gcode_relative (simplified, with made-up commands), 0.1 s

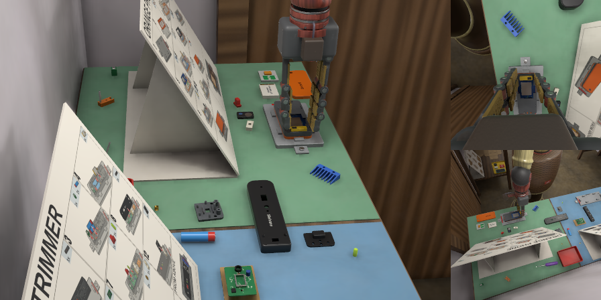R 370 -332 857, 0 1 -100, 98 -22 -1, 36. Base. Camera 839 571 1418, -29 -80 -53, -94 33 2

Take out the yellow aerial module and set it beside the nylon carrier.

G91 G1 X-0.4 Y0.2 Z-2.7
